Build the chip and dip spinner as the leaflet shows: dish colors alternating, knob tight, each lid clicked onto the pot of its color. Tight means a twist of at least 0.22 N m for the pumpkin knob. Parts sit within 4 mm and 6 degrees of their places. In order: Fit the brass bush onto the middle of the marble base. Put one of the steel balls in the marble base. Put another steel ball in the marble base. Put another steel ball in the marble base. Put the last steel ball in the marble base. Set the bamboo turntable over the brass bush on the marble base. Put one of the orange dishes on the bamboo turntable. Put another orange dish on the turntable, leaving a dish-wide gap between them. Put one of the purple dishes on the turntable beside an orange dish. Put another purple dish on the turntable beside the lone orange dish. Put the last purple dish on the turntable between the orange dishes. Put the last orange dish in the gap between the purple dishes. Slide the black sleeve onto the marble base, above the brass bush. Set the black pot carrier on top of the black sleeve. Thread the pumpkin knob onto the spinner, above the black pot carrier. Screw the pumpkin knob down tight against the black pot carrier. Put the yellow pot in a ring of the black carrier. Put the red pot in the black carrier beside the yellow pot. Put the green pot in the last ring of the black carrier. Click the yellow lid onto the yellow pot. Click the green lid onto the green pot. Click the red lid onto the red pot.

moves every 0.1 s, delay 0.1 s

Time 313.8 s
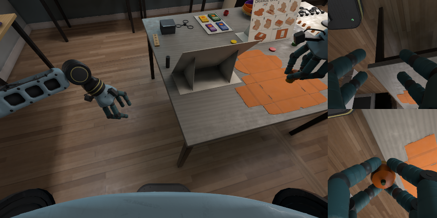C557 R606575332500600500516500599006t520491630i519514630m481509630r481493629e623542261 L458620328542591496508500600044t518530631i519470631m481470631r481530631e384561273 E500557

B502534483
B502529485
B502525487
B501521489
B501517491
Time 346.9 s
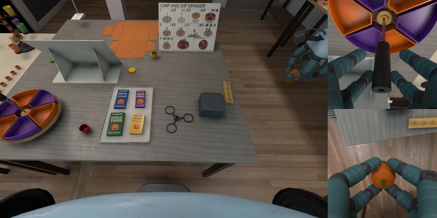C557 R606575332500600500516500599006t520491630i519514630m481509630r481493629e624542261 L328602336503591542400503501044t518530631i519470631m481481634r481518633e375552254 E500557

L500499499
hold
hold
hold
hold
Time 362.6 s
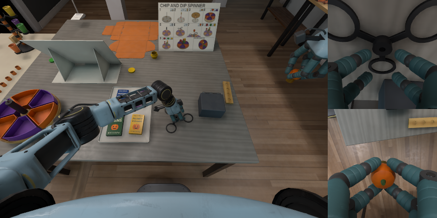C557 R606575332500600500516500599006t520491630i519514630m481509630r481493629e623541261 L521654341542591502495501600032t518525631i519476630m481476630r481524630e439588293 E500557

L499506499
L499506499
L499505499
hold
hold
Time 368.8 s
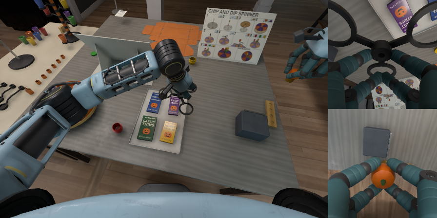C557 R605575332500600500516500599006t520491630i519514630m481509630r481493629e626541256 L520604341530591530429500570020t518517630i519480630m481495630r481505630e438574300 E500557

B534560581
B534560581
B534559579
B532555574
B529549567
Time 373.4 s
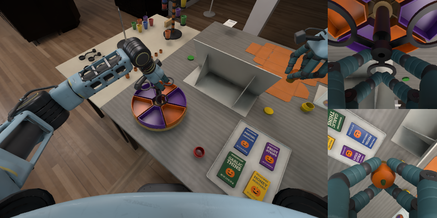C557 R606575332500600500516500599006t520491630i519514630m481509630r481493629e623541260 L497614359531591529430501571020t518517630i519480630m481495630r481505630e421576296 E500557

L498506499
L498506498
L498507498
L499507498
L499498499
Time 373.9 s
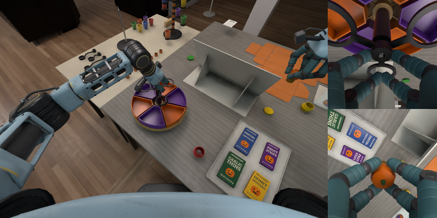C557 R606575332500600500516500599006t520491630i519514630m481509630r481493629e623542261 L497616359531591529430501571020t518517630i519480630m481495630r481505630e420577296 E500557

hold
hold
Lt500482493
hold
hold
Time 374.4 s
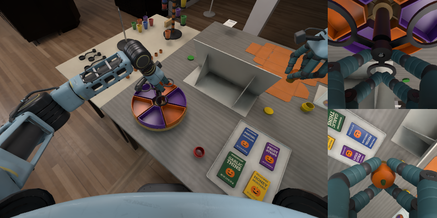C557 R606575332500600500516500599006t520491630i519514630m481509630r481493629e623541260 L497615359531591529430501571020t518517630i519481630m481495630r481505630e421576296 E500557

L498500499
L498502499
L498504499
L498506499
L499499499
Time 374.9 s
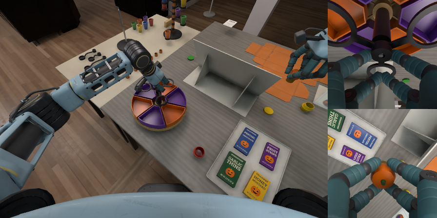C557 R606575332500600500516500599006t520491630i519514630m481509630r481493629e623542261 L497616360531591529430501571020t518517630i519481630m481495630r481505630e420577296 E500557

hold
hold
hold
hold
hold
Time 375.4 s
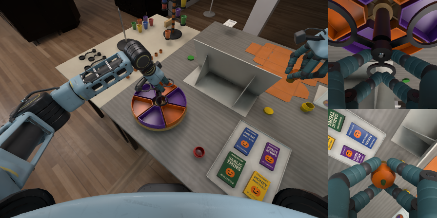C557 R606575332500600500516500599006t520491630i519514630m481509630r481493629e623541261 L497616359531591529430501571020t518517630i519481630m481495630r481505630e421577296 E500557

hold
L498500499
L498502498
L498504498
L498505499
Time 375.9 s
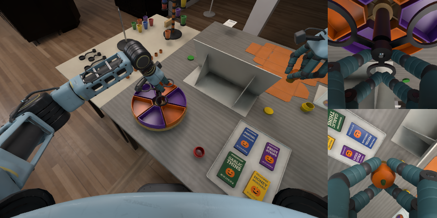C557 R606575332500600500516500599006t520491630i519514630m481509630r481493629e623541261 L497616359531591529430501571020t518517630i519481630m481495630r481505630e421577296 E500557

L499505499
L499505499
L499504499
hold
hold
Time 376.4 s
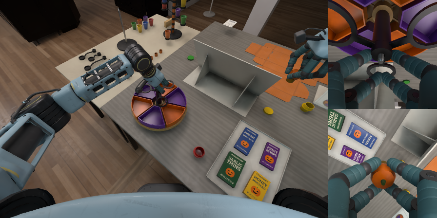C557 R606575332500600500516500599006t520491630i519514630m481509630r481493629e623542261 L497618359531591529430501571020t518517630i519481630m481495630r481505630e421578296 E500557

L499499499
hold
hold
Lt501482493i499531484
hold
Li499531484
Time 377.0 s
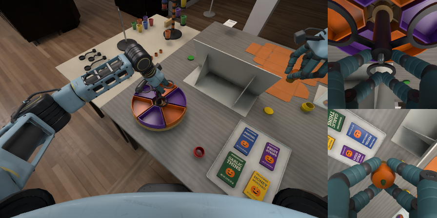C557 R606575332500600500516500599006t520491630i519514630m481509630r481493629e623541261 L497618359531591529430501571020t518517630i519481630m481495630r481505630e421578296 E500557

Lr500474482
Lm500526482r500475482
Lm500525482
Lt500490496i500518492m500514491r500487491
Lt500499500i500502500m500498500r500502500
Lt500502500i500498500m500494500r500506500
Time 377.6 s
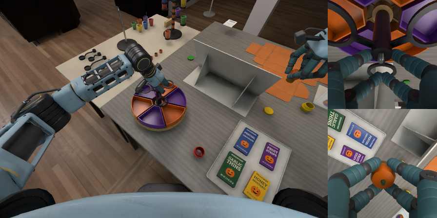C557 R606575332500600500516500599006t520491630i519514630m481509630r481493629e623541261 L497618359531591529430501571021t519517630i519480630m481495629r481505629e421577296 E500557

Lt500504500i500496500m500492501r500508501
Lt500509500i500491500m500483501r500517501
Lt500513500i500488500m500480501r500520501
Lt500507501i500492501m500484501r500516501
Lt500501500i500499500
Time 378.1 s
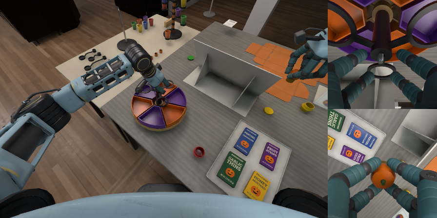C557 R606575332500600500516500599006t520491630i519514630m481509630r481493629e623541261 L497618359531591529430501571042t519528631i519470631m481477631r481523631e421578296 E500557

R494500500500496500500 L499494499i500504500m500497500
R483503502500486500500 L499483499r500501500
R470506505500475500500 L495469498
R459508507500466500500 L489457498
R452510508500460500500 L474453496r500499500
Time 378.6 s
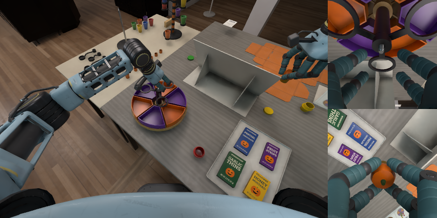C557 R600576334500600500500500600006t520491630i519514630m481509630r481493629e622542262 L497613359531591529430501571039t519527631i519472631m481472631r481528631e420576296 E500557

R447511509500455500500 L454458493499500500500m500501500
R445512509501453500500 L435465490
R443512509501451500500e483498529 L423471489
R443512510501451501500e480497531 L419473489
R443512510500451501500 L418474488
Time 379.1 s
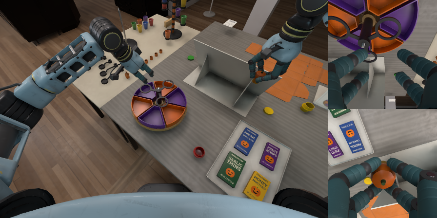C557 R580581338501600500441500581006t520491630i519514630m481509630r481493629e618542271 L477598357531591529430502571038t519527631i519473631m481472631r481528631e408571292 E500557

R444512510500451501500 L419474488
R444512510500452500500 L419474488
R444513510501452500500 L418474488
R444512510501452501500 L418474488
R444513510500451501500e466501530 L419474488
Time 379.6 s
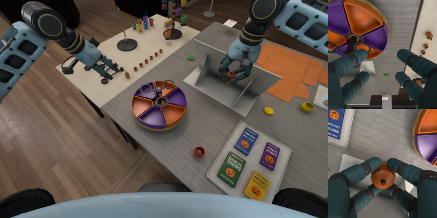C557 R558586342500600500404500527006t520491630i519514630m481509630r481493629e609541284 L445587353531591529430502571038t519527631i519473631m481473631r481528631e389565279 E500557

R444512510500451501500 L422475488e476481467
R444513510500451500500 L430477490e482481474
R444512511501451501500 L442481491
R445513510501451501500 L459486493
R445513511501451501500 L476491495
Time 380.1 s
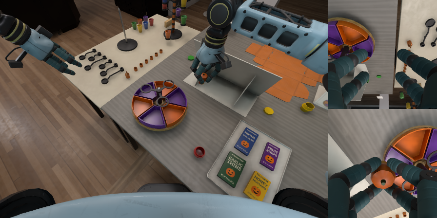C557 R536592347500600499408500461006t520491630i519514630m481509630r481493629e595542296 L417578349531591528430502571038t519527631i519473631m481473631r481528631e380558266 E500557

R446513510501451501500
R445513511501452501500
R446513510501452501500
R446512510501452501500
R447512510501452501500e443503507
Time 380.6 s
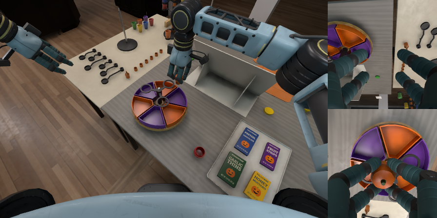C557 R514597352499600499453499412006t520491630i519514630m481509630r481493629e576545303 L413577349531591528430502571038t519527631i519473631m481473631r481528631e379556264 E500557

R449512510501454501500
R457516508502461500500
R471522505502473500500
R485524502501485500500
R495518501501494501500
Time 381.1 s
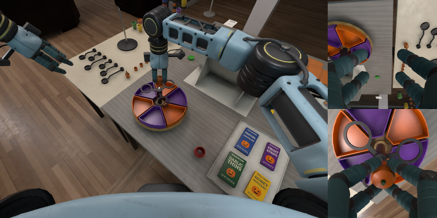C557 R496604355500600499505499400006t520491630i519514630m481509630r481493629e555547305 L413577348531591528430502571038t519527631i519473631m481473631r481528631e380556264 E500557

hold
hold
hold
hold
hold
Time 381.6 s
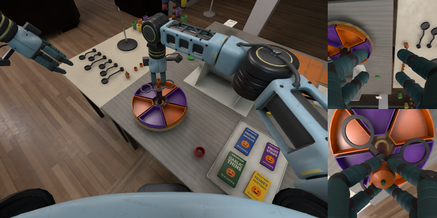C557 R495607356499600499508499400006t520491630i519514630m481509630r481493629e553550305 L413577348531591528430502571038t519527631i519473631m481473631r481528631e379556264 E500557

hold
R503499498 L503499499
L504499499
hold
hold
hold
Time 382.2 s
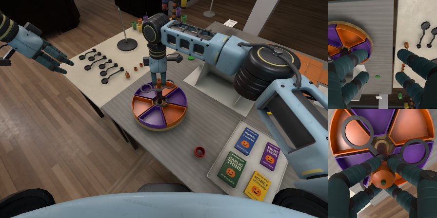C557 R495607356499600499508499400006t520491630i519514630m481509630r481493629e553550305 L414577349531591528430502571038t519527631i519473631m481473631r481528631e379556264 E500557

hold
R501501499
R501504500501500499500
R501506500
R501506500
R501506499
R501506499
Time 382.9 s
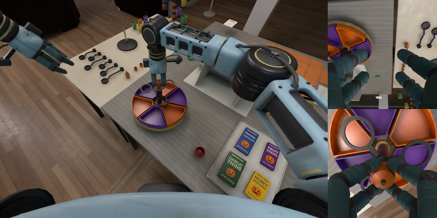C557 R495609356500600500508500400006t520491630i519514630m481509630r481493629e553550305 L414577349531591528430502571038t519527631i519473631m481473631r481528631e379556264 E500557

R502507498
R502507498
R501506499
R501499499
hold
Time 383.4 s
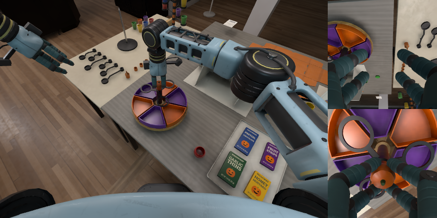C557 R495611356500600500508500400006t520491630i519514630m481509630r481493629e553552305 L414577349531591528430502571038t519527631i519473631m481473631r481528631e379556265 E500557

hold
hold
hold
hold
R501499499500517500500
R501499499500535500500
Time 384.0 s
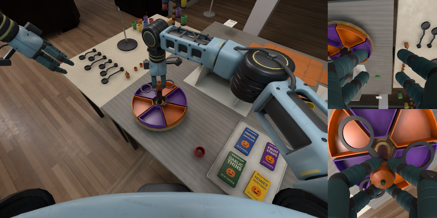C557 R495611356500600500508500400006t520491630i519514630m481509630r481493629e552552305 L413577349531591528430502571038t519527631i519473631m481473631r481528631e379556265 E500557

R501499499500554500500
R501499499500565500500
R501499499500571500500e498499499
R501499498501573500500
R501499498501574500500
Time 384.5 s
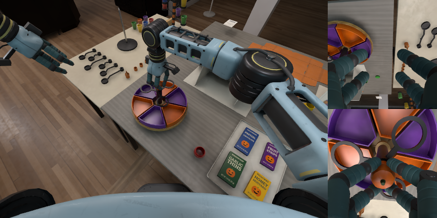C557 R495611356500600499437500423006t520491630i519513630m481509630r481493629e552552305 L413577349531591528430502571038t519527631i519473631m481473631r481528631e379556264 E500557

R500499498501574500500
R500499498500574501500
R500499498500574501500e498501500
R500499498500574501500
R499499498500574500500
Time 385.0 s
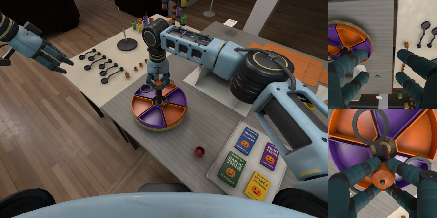C557 R495611356500600499401500513006t520491630i519513630m481509630r481493629e552553305 L413577349531591528430502571038t519527631i519473631m481473631r481528631e379556264 E500557

R499499498501574500500e498499500
R499499499501574500500
R499499499501574500500
R499499499501574501500
R499499499500574500500e496501500
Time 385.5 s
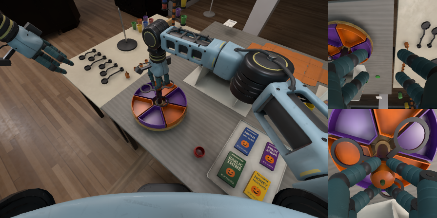C557 R495611356500600500459500591006t520491630i519513630m481509630r481493629e552553305 L413577349531591528430502571038t519527631i519473631m481473631r481528631e379556265 E500557

R499499500500574501500
R499499500500574500500
R499499500501574500500e498499500
R499499500501574500500
R499499500501575500500
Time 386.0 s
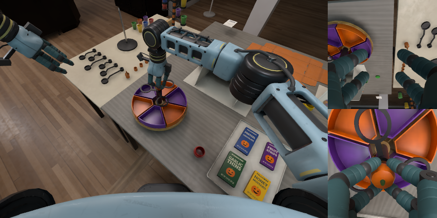C557 R495611356500600500556500583006t520491630i519513630m481509630r481493629e552553305 L413577349531591528430502571038t519527631i519473631m481473631r481528631e379556265 E500557

R499499501501575500500e496498500
R499499501500574500500
R500499501500569500500
R500499501500560500500
R500499501500542500500
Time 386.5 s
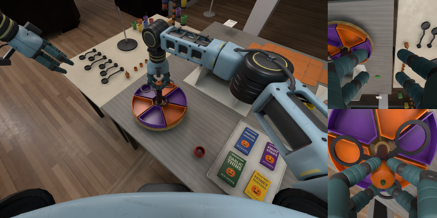C557 R495611356500600500600500498006t520491630i519513630m481509630r481493629e552553305 L413576349531591528430502571038t519527631i519473631m481473631r481528631e379556265 E500557

hold
hold
hold
hold
hold
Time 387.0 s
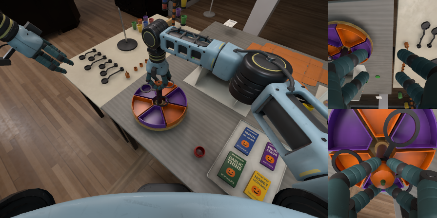C557 R495611356500600500595500470006t520491630i519513630m481509630r481493629e552553305 L413576349531591528430502571038t519527631i519473631m481473631r481528631e379556265 E500557

R501499499
hold
R501499499500500500500
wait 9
Rt499520489i500469482
Rt499514492i500476487m500479487r500519488
Rt499500498i500493496m500497497r500501498
Rt499488501i500507501m500511501r500487502
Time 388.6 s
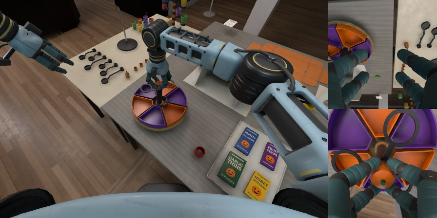C557 R495611356500600500595499470006t521491630i519514630m481509630r481493629e553553305 L413576349531591528430502571038t519527631i519473631m481473631r481528631e379556265 E500557

Rt499486501i500509501m500514501r500484502
R501499499t499486502i500510502m500515502r500483503
Rt498492501i500508501m500511501
Rt499498500i500503500m500504500r500496500
R502500498500498500500t499501500i500500499m500499500r500501500
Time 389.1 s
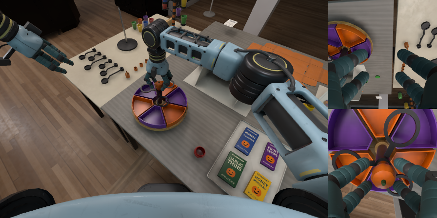C557 R495611356500600500595499470032t519475631i519524631m481524631r481476631e553553305 L414577349531591528430502571038t519527631i519473631m481473631r481528631e380556264 E500557

R501500499501484500500t500502500m500498500
R501500500501466500500i500499500
R500499500500447500500
R500499499500435500500
R500499499500429500500e497497500
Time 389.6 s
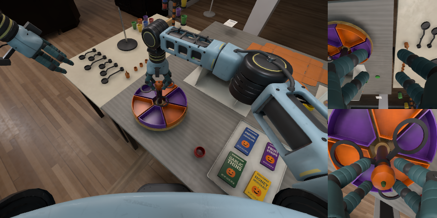C557 R495611356501600500600499507030t519477631i519523631m481523631r481478631e553553305 L413576349531591528430502571038t519527631i519473631m481473631r481528631e379556264 E500557

R501499498500426501500
R501499498500425501500
R501499498500424500500
R501499498500424500500
R501499499500424500500e496498500
